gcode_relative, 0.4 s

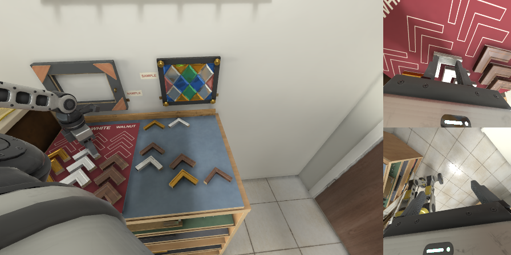R 273 -375 360, 0 0 -100, 0 -100 0, 110. L 218 597 60, 0 0 -100, -8 -100 0, 40. Base. Head 35 43. Camera 108 48 544, 60 42 -68, 57 -82 0

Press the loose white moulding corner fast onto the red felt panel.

T2 G91 G1 X-0.5 Y0.1 Z-5.5
